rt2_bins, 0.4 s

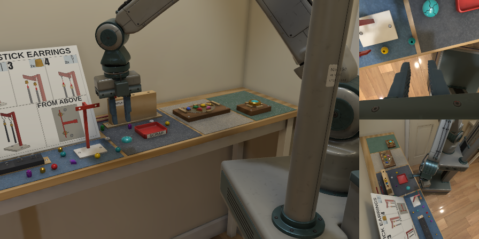R 353 446 109, 5 -4 -100, 26 -96 5, 25. Camera -543 446 455, 92 -16 -37, -17 -98 1

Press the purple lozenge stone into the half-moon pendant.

0 86 185 120 125 127 136 197
